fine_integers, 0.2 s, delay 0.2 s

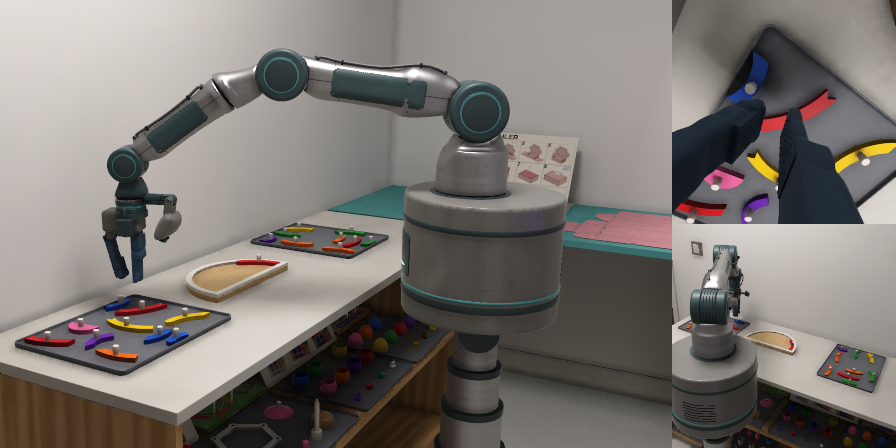R 754 92 843, -1 -1 -100, -100 3 1, 18. Base. Camera 147 1602 1332, 11 -97 -23, -99 -11 2
75404,9233,84276,21806,-22441,1,1832,0,0,0

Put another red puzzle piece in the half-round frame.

76307,10752,82679,21765,-22556,-106,1831,-1,-8,1
